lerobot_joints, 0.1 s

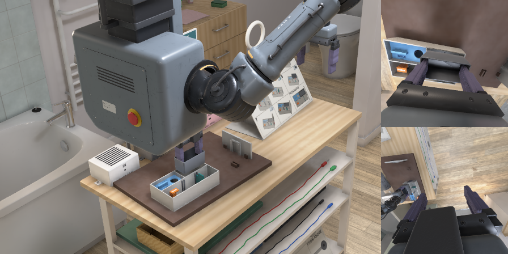R joints 141 29 -129 102 -72 40 154, 485 -207 529, 0 0 -100, 0 -100 0, 94. L joints 72 42 -108 114 -66 -25 63, 341 192 128, 0 0 -100, 100 -9 0, 77. Torso joints 696. Base. Camera -851 -981 1203, 62 61 -50, 67 -74 -6
{"right_j1.pos": 140.7, "right_j2.pos": 29.4, "right_j3.pos": -128.8, "right_j4.pos": 101.8, "right_j5.pos": -72.1, "right_j6.pos": 39.8, "right_j7.pos": 153.7, "right_grip.pos": 100, "left_j1.pos": 71.5, "left_j2.pos": 42.4, "left_j3.pos": -108.5, "left_j4.pos": 113.9, "left_j5.pos": -66.2, "left_j6.pos": -24.7, "left_j7.pos": 63.4, "left_grip.pos": 82, "t1.pos": 696.4, "forward.pos": 0.0, "left.pos": 0.0, "turn_left.pos": 0.0}

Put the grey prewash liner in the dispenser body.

{"right_j1.pos": 140.7, "right_j2.pos": 29.4, "right_j3.pos": -128.8, "right_j4.pos": 101.8, "right_j5.pos": -72.1, "right_j6.pos": 39.8, "right_j7.pos": 153.7, "right_grip.pos": 100, "left_j1.pos": 71.5, "left_j2.pos": 42.5, "left_j3.pos": -108.4, "left_j4.pos": 113.8, "left_j5.pos": -66.2, "left_j6.pos": -24.7, "left_j7.pos": 63.8, "left_grip.pos": 85, "t1.pos": 696.4, "forward.pos": 0.0, "left.pos": 0.1, "turn_left.pos": 0.0}
